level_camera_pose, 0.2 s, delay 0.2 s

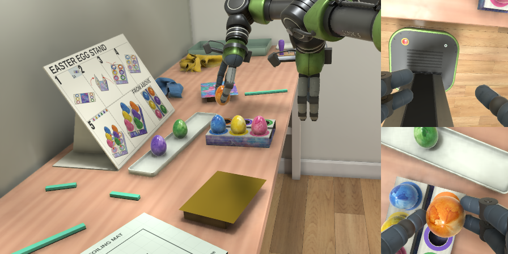R 58 351 1098, -31 95 -1, -3 0 100, 34, tips 0 -26 145, 12 25 146, -12 26 146. L 232 320 857, 4 99 13, 31 -14 94, 65, tips 0 41 141, 12 -40 142, -12 -41 142. Base. Camera 462, -3 37 93, 100 9 0
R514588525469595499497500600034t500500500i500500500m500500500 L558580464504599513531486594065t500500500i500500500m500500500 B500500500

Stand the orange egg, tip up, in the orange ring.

R515600524469595499497500600019t500504499i500497499m500496499 Lm500500499
